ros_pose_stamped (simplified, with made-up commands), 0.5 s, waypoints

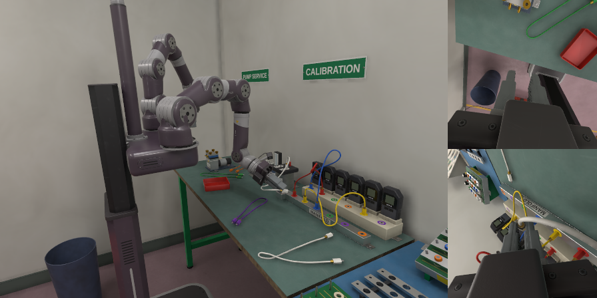R 442 -241 115, 40 -78 -49, 7 56 -83, 12. L 294 397 303, 0 0 -100, 10 -99 0, 23. Base. Camera -150 -1020 533, 40 88 -25, 91 -42 -5
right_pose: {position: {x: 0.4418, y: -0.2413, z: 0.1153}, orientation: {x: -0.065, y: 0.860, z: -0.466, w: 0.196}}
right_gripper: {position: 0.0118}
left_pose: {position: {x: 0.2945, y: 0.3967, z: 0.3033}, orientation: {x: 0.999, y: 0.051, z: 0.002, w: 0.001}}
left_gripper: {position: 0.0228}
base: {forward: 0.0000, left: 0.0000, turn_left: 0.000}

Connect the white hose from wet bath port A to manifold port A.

right_pose: {position: {x: 0.4784, y: -0.1937, z: 0.1317}, orientation: {x: -0.395, y: 0.773, z: -0.474, w: 0.147}}
right_gripper: {position: 0.0000}
base: {forward: 0.0001, left: 0.0000, turn_left: 0.000}
